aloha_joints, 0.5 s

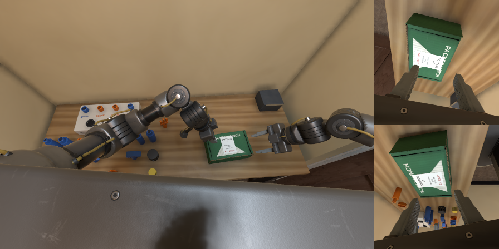R joints 49 65 -83 112 -43 -2 19, 383 -280 190, 6 56 -83, -95 -21 -21, 60. L joints 39 2 -56 92 -83 -48 71, 414 -88 191, 9 -43 -90, 98 22 0, 60. Torso joints 918. Base. Head 4 62. Camera 114 4 834, 47 3 -88, 7 -100 0
[0.673, 0.030, -0.980, 1.604, -1.446, -0.846, 1.234, 0.54, 0.860, 1.132, -1.454, 1.962, -0.742, -0.028, 0.328, 0.54, 0.918, 0.000, 0.000, 0.000, 0.071, 1.083]

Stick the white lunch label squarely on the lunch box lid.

done
